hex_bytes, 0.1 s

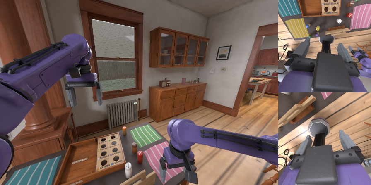R 143 422 260, 0 100 0, 99 0 15, 94. L -220 155 364, 0 100 0, 99 0 15, 94. Base. Head -8 17. Camera 697, 0 29 96, 100 0 0

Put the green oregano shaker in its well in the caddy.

8008008008008008000008037F88018008008000008BD8048B7800800
